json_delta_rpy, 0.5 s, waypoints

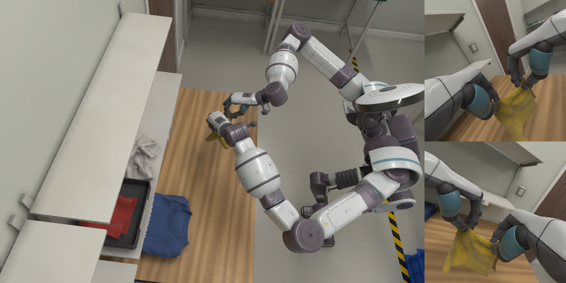R 763 -66 1049, 29 7 -95, 90 -36 25, 0, tips 23 52 151, 30 71 154, 6 70 153. L 820 22 1048, 4 -29 -96, -68 70 -24, 0, tips 23 -52 151, 30 -69 154, 6 -66 152. Base. Camera 839 926 2194, 0 -59 -81, -99 -9 7

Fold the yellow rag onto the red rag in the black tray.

{"right": {"position": {"x": 4.8, "y": -0.8, "z": 47.9}, "rotation": {"roll": -1.3, "pitch": -3.7, "yaw": 11.0}, "thumb": {"thumb_x": 1.9, "thumb_y": 17.8, "thumb_z": -6.9}, "index": {"index_x": -1.0, "index_y": -15.0, "index_z": -5.0}, "middle": {"middle_x": 0.4, "middle_y": -3.0, "middle_z": -0.9}}, "left": {"position": {"x": -12.3, "y": 9.1, "z": 48.0}, "rotation": {"roll": -3.0, "pitch": -2.8, "yaw": 11.1}, "thumb": {"thumb_x": 1.8, "thumb_y": -17.3, "thumb_z": -7.5}, "index": {"index_x": 0.1, "index_y": 14.4, "index_z": -5.4}, "middle": {"middle_x": 0.2, "middle_y": 3.6, "middle_z": -1.7}}, "base": {"forward": 0.0, "left": 0.2, "turn_left": 0.0}}
